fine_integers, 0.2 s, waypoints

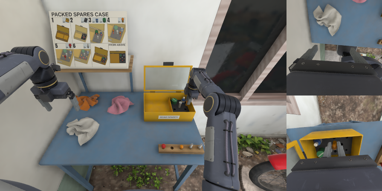R 660 -310 107, 0 1 -100, -100 -1 0, 18. L 411 344 313, 0 0 -100, 1 -100 0, 110. Base. Head 0 41. Camera 57 0 697, 75 0 -66, 0 -100 0
65980,-31020,10663,-22356,22032,86,1768,41072,34442,31310,31410,131,-27,11000,0,0,0,11,7219

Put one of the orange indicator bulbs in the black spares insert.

66022,-31064,9538,-22339,22030,53,1396,41077,34443,31309,31416,131,-32,11000,2,-8,0,6,7216
